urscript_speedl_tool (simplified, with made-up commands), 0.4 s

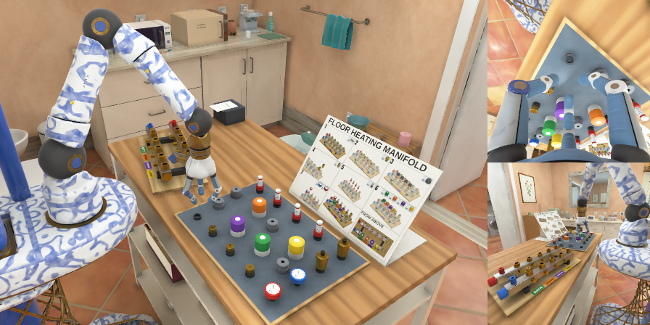R -119 700 945, -1 100 1, 76 0 65, 37, tips 0 -26 146, 23 13 146, -23 13 147. Base. Camera 801, 1 52 85, 100 -1 0

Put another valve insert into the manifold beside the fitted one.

speedl(in_tool([-0.156, -0.031, 0.052, -0.01, 0.01, 0.41]), a=5)
rq_move(189)
set_thumb([0.000, 0.000, 0.000])
set_index([0.000, 0.000, 0.000])
set_middle([0.000, 0.000, 0.000])
set_base([0.000, 0.000, 0.000])
